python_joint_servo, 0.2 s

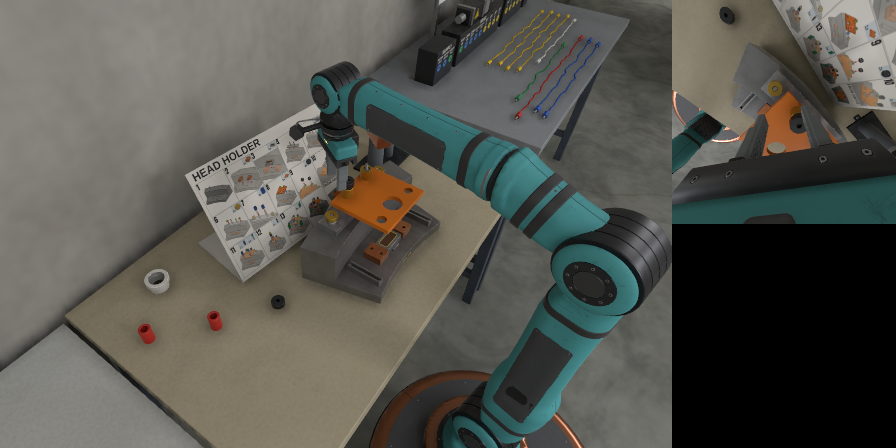R joints -22 -6 98 0 88 110, 551 202 258, 0 0 -100, 100 4 0, 47. Base. Camera -211 488 949, 65 -24 -72, -35 -94 1
arm.servo_j([-0.390, -0.113, 1.716, 0.000, 1.533, 1.919])
arm.gripper.move(0.047)
base.move(0.000, 0.000, 0.000)

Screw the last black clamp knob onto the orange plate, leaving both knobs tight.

arm.servo_j([-0.510, -0.123, 1.787, 0.001, 1.472, 1.698])
